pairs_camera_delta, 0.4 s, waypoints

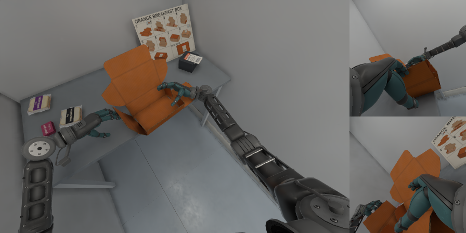R -46 -110 658, -79 55 -27, -60 -79 14, 96, tips 15 -13 123, 21 106 124, 4 107 125, -12 107 121. L -275 42 551, 41 13 90, -52 84 12, 76, tips 15 -1 124, 21 -92 126, 4 -92 125, -13 -93 122. Base. Camera 1435, 0 -49 -87

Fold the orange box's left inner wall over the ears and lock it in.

R: position x=+24 y=-25 z=+17 rotation rx=+0.4 ry=-1.5 rz=-1.7 grip=-1 thumb thumb_x=+0 thumb_y=+0 thumb_z=+0 index index_x=+0 index_y=+0 index_z=+0 middle middle_x=+0 middle_y=+0 middle_z=+0 ring ring_x=+0 ring_y=-1 ring_z=+0 | L: position x=+1 y=+0 z=+0 grip=+1 thumb thumb_x=+0 thumb_y=+0 thumb_z=+0 index index_x=+0 index_y=+0 index_z=+0 middle middle_x=+0 middle_y=-2 middle_z=+1 ring ring_x=+0 ring_y=+0 ring_z=+0 | base forward=+0 left=+0 turn_left=+0.0
